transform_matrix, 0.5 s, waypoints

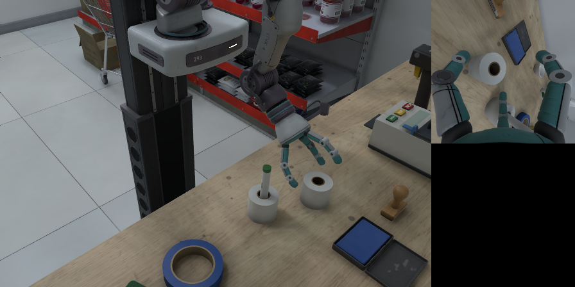R 491 19 91, 78 3 -63, 36 -85 39, 106, tips 0 -60 123, 51 30 123, -51 30 123. Camera 804 -549 627, -59 53 -61, 66 75 0
matrix: 0.522 0.356 0.775 0.491 0.531 -0.847 0.032 0.019 0.668 0.395 -0.631 0.091; gripper: 0.106; thumb: 0.000 -0.060 0.123; index: 0.051 0.030 0.123; middle: -0.051 0.030 0.123

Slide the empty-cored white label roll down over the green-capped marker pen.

matrix: 0.524 0.355 0.775 0.509 0.531 -0.847 0.029 0.021 0.667 0.396 -0.632 0.062; index: 0.052 0.030 0.123; middle: -0.052 0.030 0.123
